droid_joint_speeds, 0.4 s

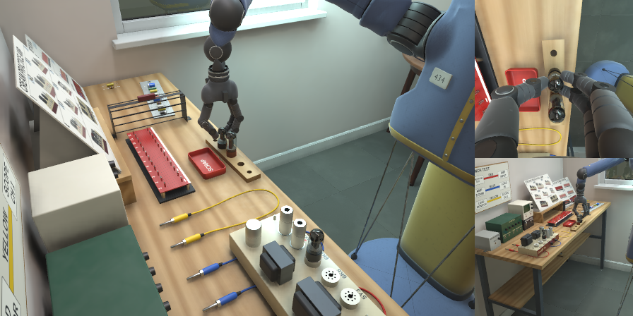R joints 128 49 -131 114 -70 17 -30, 691 -352 73, 0 0 -100, -100 1 0, 19, tips 0 -21 175, 15 21 177, -15 20 177. Torso joints 585. Base. Camera 1053 538 632, -35 -75 -57, -90 43 -1

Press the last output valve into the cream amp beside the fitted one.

[0.00, 0.00, 0.00, 0.00, 0.00, 0.00, 0.00, 0.99, 0.000, 0.061, -0.030, 0.000, -0.050, -0.019, 0.000, -0.049, -0.022, 0.000, 0.000, 0.000, 0.000]
